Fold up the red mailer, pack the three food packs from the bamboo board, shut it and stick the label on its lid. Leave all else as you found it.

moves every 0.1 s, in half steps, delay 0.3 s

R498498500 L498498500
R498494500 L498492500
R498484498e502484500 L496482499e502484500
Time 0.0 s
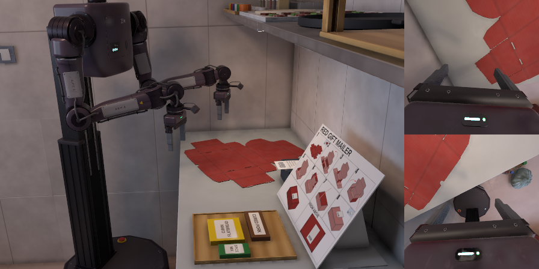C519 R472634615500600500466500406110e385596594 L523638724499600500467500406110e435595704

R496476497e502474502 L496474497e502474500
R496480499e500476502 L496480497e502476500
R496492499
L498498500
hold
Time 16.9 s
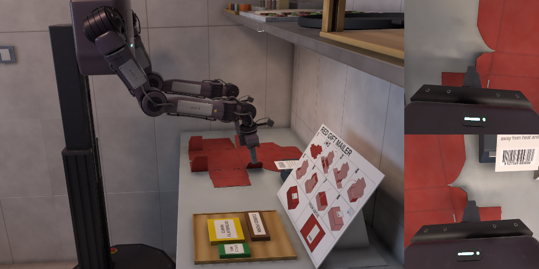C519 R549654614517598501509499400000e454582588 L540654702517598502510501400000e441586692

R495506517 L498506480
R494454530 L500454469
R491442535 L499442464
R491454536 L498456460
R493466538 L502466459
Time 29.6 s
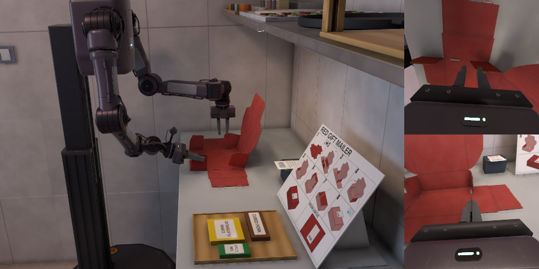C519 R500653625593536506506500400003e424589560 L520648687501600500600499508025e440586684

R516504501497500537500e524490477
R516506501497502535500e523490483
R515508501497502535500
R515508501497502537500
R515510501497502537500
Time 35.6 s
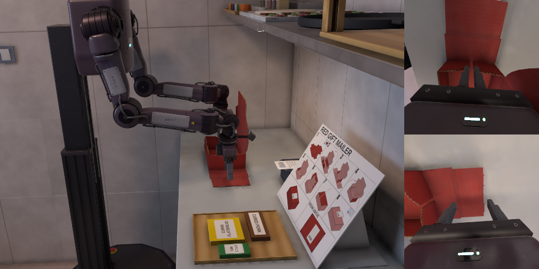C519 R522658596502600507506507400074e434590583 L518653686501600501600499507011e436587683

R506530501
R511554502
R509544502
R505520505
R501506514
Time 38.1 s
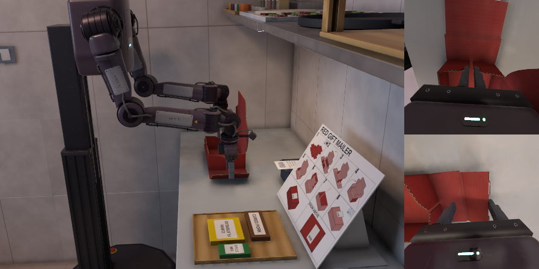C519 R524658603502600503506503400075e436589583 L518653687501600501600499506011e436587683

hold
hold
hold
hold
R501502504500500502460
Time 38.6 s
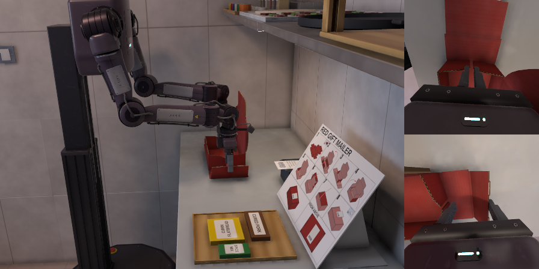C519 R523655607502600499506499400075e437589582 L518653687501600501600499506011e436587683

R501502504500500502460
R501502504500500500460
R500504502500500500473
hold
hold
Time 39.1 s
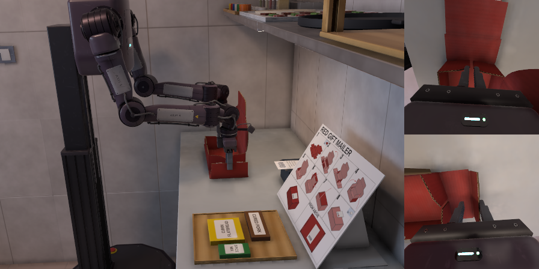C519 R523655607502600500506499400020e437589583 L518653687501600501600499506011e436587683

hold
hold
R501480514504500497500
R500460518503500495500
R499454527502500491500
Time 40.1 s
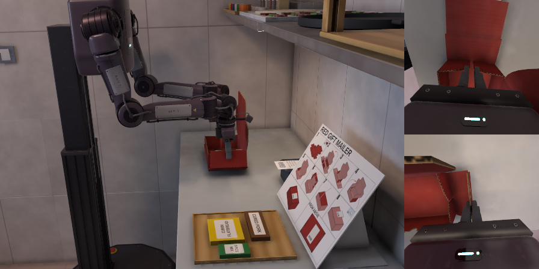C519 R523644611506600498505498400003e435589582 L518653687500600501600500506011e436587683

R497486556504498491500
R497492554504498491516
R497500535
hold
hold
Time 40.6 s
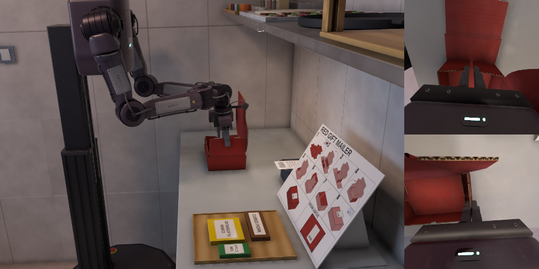C519 R523637623513599499506498400003e436589583 L518653687500600501600499506011e436587683

hold
hold
R503496495502500498540
R507478466505500493540
R511460434508500488530
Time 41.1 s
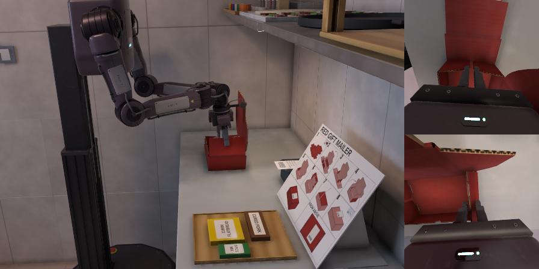C519 R522637625514599500506500400019e435589583 L518653687501600501600499506011e436587683

R513470414510498488500
R514490405510498488500
R514502405508498488500
R513512414508498488500
R514542438510498488500e486500521
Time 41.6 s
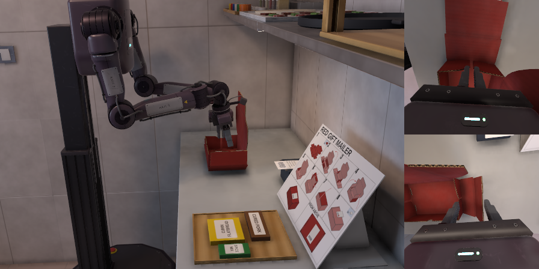C519 R525631606523597508507507400063e425591583 L518653687501600501600499506011e436587683

R513566471512496487500e490500512
R511552516514496489500
R511522553514496489500
R510498567512496489500
R510488567512494489500e493500506
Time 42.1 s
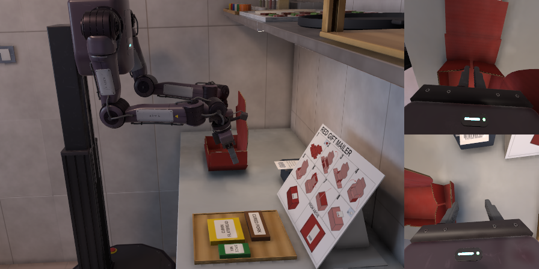C519 R528642594534592520512517402063e421591589 L518653687501600501600499506011e436587683

R510492569512494487500
R510502567510496490500
R510514567509496492500
R511524565507496493500
R509532564505498493500
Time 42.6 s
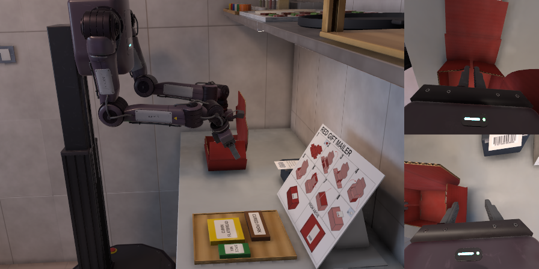C519 R530641613542585532519526405063e419591592 L518653687501600501600499506011e436587683

R508536560499500496496
R508546549489506498500
R508554537482512500495
R502560520473516499500
R499558504469516498500
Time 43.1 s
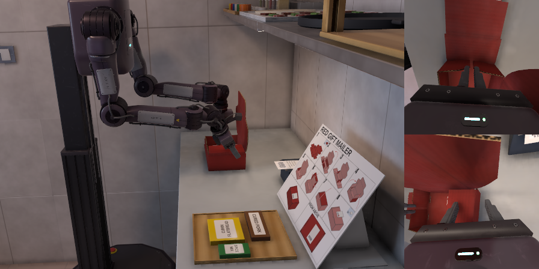C519 R532649629546583533520526406063e421591590 L518653687501600501600499506011e436587683

R499546484471516500492
R499532474477514498500
R500518482487508498500
hold
hold
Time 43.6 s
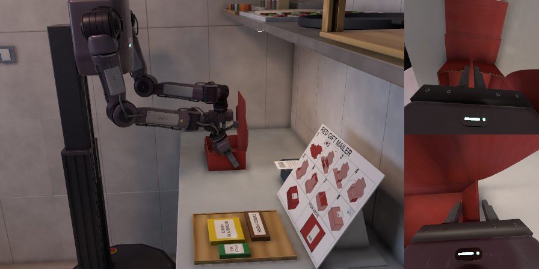C519 R532662629550586505507502400050e428591586 L518653687501600501600499506011e436587683

R501506494498500500460
R501506496498500500460
R503506493500502500463
hold
hold
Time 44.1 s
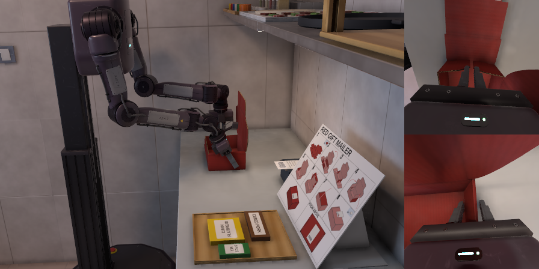C519 R532662629550587503506500400031e429590586 L518653687501600500600499506011e436587683

R501504504
hold
hold
hold
hold
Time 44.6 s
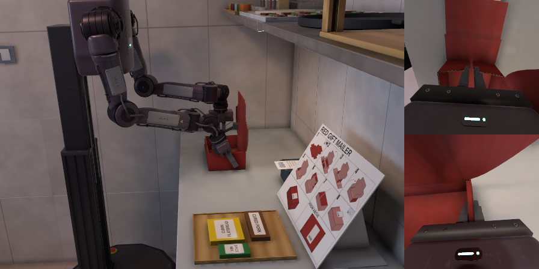C519 R532663627550587503505500400009e429591586 L518653687501600501600499506011e436587683

hold
hold
R501504506500500500500
hold
R501504506500500500507
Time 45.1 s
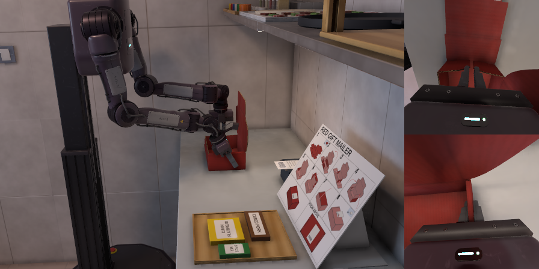C519 R532663627550587503505500400009e429591586 L518653687501600501600499506011e436587683

R501508506
R501512506
R501518504
R501524504
R500528502500500500507
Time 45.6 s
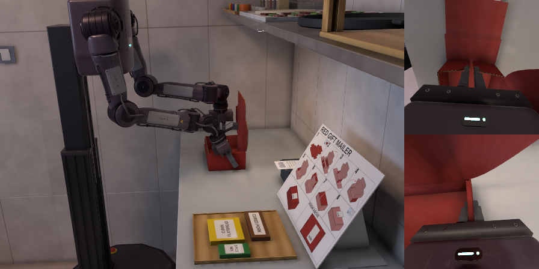C519 R532663627550587502505500400009e429590586 L518653687501600501600499506011e436587683

R500532502 L494526501498500502506
R500536502 L496496503500508500500
R500540500 L496456503501520496513
R500536500 L497448507499530494500
L499464515499536494509
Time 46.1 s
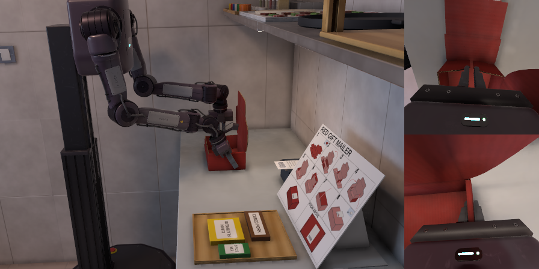C519 R532664627550587502505500400010e429590586 L518652687502600501600498505013e436587682

L502484520500538498500
L504496522500538500508
L503502524502538498500
L501502524502538498508
L503502526500536500500
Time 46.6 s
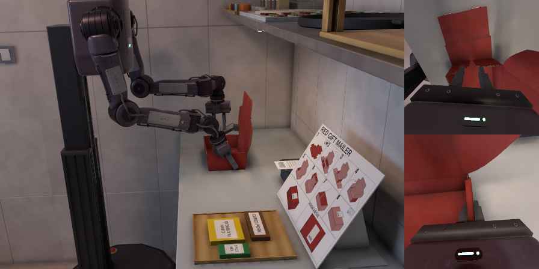C519 R532664627549587502505500400010e430590587 L517643690506600500597494475039e431589690

L503502526500536500509
L503502524502538498500
L503502524502538498508
L501502524502538500500
L503502524500538500507
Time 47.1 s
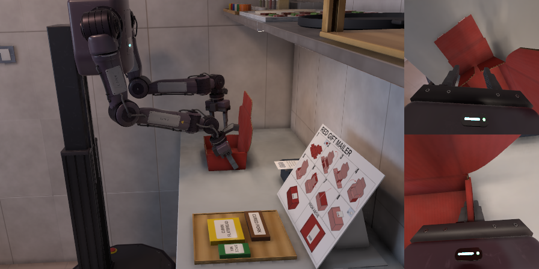C519 R532664627549587502505500400010e430590587 L517643698507600498579493439058e427590690

L503506526500536498500
L503510526502536498500
L501518526502538500500
L502528528500538502500
L502536528500538502500
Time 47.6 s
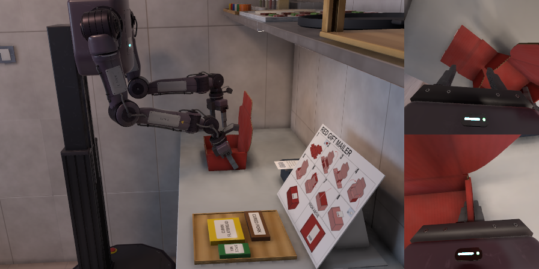C519 R532664627549587502505500400010e430590587 L517644705508600496551492415073e426590690

L502540528500536502503
L502544530500536502500
L502544530500536502500
L502532520500526502500
L502514508
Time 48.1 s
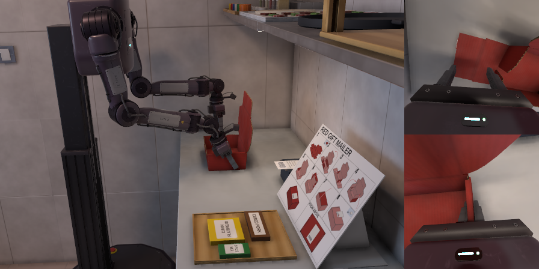C519 R532664627549587502505500400010e430590587 L516654713504600494517493402073e429590690

L502502502502502500500
hold
hold
hold
hold
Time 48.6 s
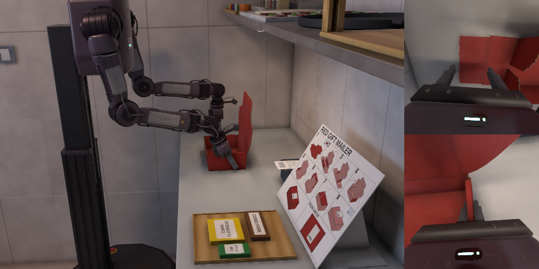C519 R532664627549587502505500400010e430590587 L516657716502600494505494400076e431589691

hold
L504504501
L507504503
hold
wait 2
L502534498
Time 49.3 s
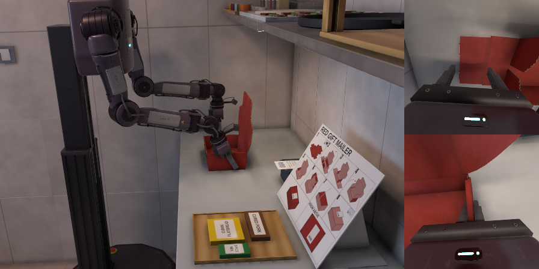C519 R532664627549587502505500400010e430590587 L516658716503600494505494400076e431589691

L504560497
L504548497
L504520497
L504506489
L504502479
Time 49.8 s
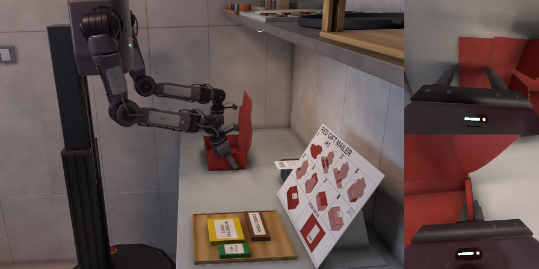C519 R532664627549587502505500400010e430590587 L517666716502600494505494400076e433589691

L503500483
L502492489
L501476485
L502462481
L502458471496500501497
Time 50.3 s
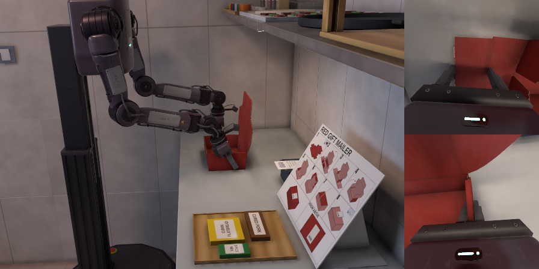C519 R532664627548587502505500400010e430590587 L517666714503600495506495400077e433589691

L502458461
L503464454
L504478458
L501508506
L501538555
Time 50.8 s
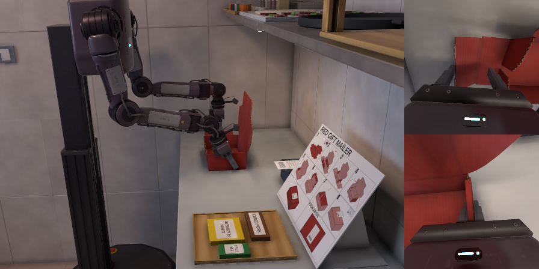C519 R532664627548587502505500400010e430590587 L517655710503600495506495400076e430590690

L500562551
L502564518
L503520483
L505474462502500500500
L505458454508500500500
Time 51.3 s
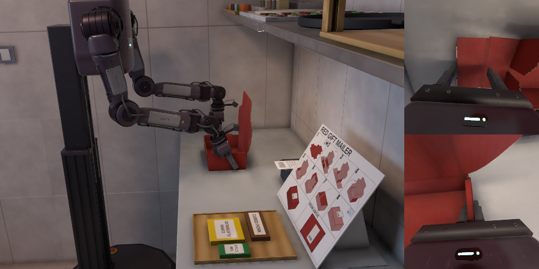C519 R532664627548588502505500400010e430590587 L517664715502600493506493400075e433589691

L504466450513502502460
L503484465509502502460
L501498485500500502460
hold
hold
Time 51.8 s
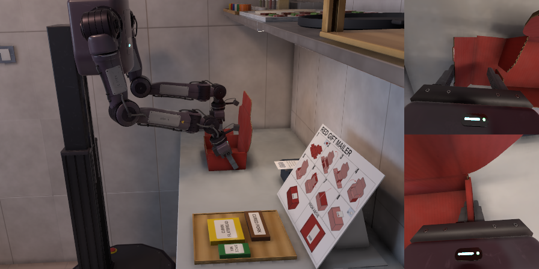C519 R532664627548588502505500400010e430590587 L517656705502600501505501400075e429590692

L504502497500500500460
L504502497500500500460
L504504497500500502465
hold
hold
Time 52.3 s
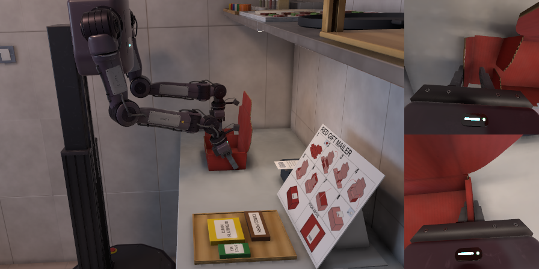C519 R532664627548588502505500400010e430590587 L517655705503600500506500400021e429590692

L503502493
hold
hold
L504480487497500496500
L505460483497500495500
L503456475498502492500
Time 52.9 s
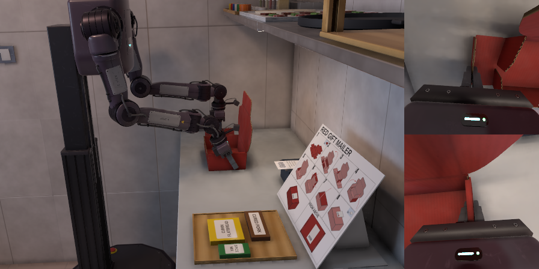C519 R532664627548588502505500400010e430590587 L517656706501600501506501400002e429590692

L504458469498502490500
L505462464496500491500
L504466458496500491500
L505472454498502490500
L505478452496502491500
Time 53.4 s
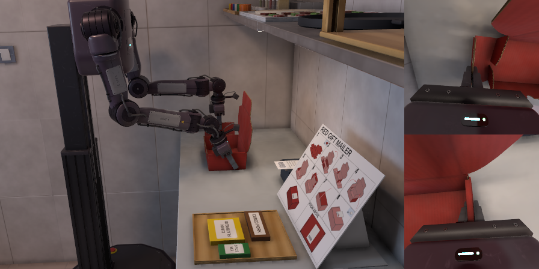C519 R532664627548588502506500400010e430590587 L517645701506600502506502400002e425591693

L504486448496502491500
L504492450498500492516
L502498467
L501502485497502496500
hold
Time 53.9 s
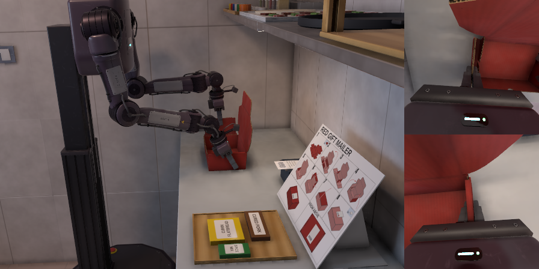C519 R532664627548588502506500400010e430590587 L518638691512599501506501400002e423591693

hold
hold
hold
hold
hold
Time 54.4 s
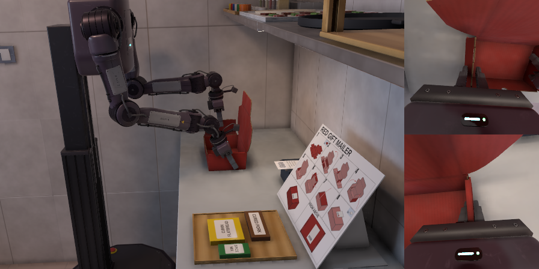C519 R532664627548588503506500400010e430590587 L518638687514599501506500400019e422591693

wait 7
Le512498500
Le520496500
Le519496502
L502500502500500500540e521494502
L504482530497500495540e517496493
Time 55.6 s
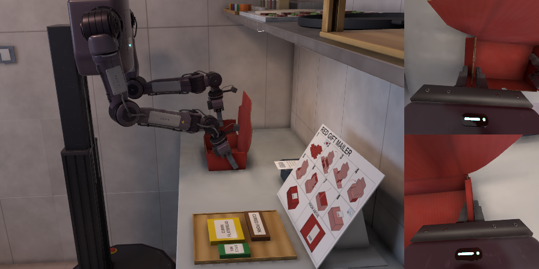C519 R532664627548588503506500400010e430590587 L518638687514599501505500400019e424591692

L506462562494502489540e504500479
L503470585491502487540e499500476
L501488596494502489540e506498480
L503502597494502489535e495498454
R502502500500500500500 L504502499500500500500e494500499
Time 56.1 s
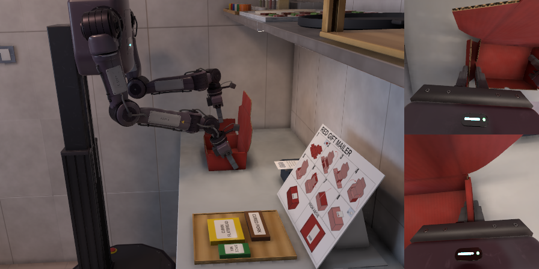C519 R532664627548588503506500400010e430590587 L519633694519598498505497400018e426590690

Le503502526
hold
hold
hold
hold
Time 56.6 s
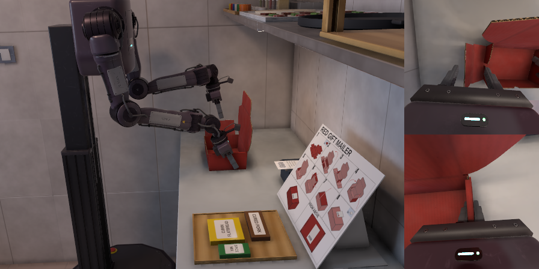C519 R532664628547588502506500400010e430591587 L519632704523597495504494400062e426591687

hold
L500500502
L503498505
L506498509502500500500
L507498515e500500502
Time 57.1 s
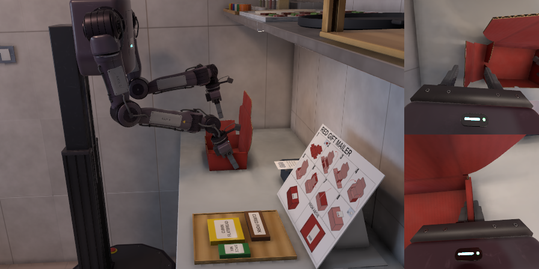C519 R532664627547588502505500400010e430591587 L519632704523597495504494400062e426591687

L510498518504498499500e498500500
L512498520504498497500e502498500
L515496524504500497500e506500499
L515496524504500497500e504500501
L515496524503498495500e505500503
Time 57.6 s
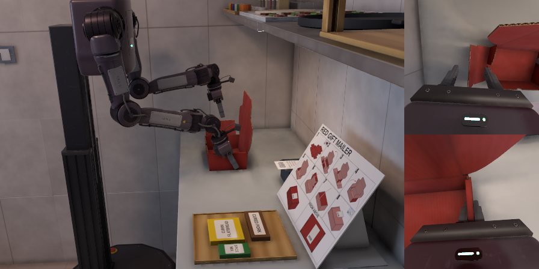C519 R532664627547588502505500400010e430590587 L522632708523597497504496400062e426590688

L515496524503498495500e504500501
L515494522503500495500e505500503
L513496522503500493500e505498503
L510498518501500494500e503500504
L507498515499500494500e503500505
